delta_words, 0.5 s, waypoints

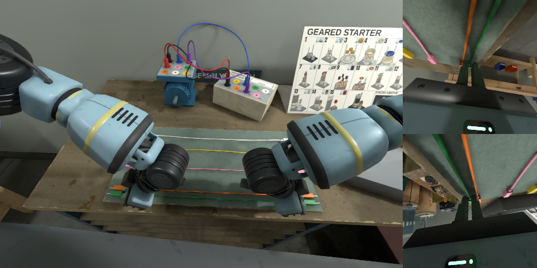R 261 470 155, 66 75 -4, 6 0 100, 9. L -202 468 175, -66 75 2, -4 -1 -100, 9. Base. Camera 1348, 0 77 63, 100 0 0

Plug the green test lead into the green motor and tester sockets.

R down 2 tipaway 1 cw 1 open 29 L down 4 tipaway 0 open 35 B500501500
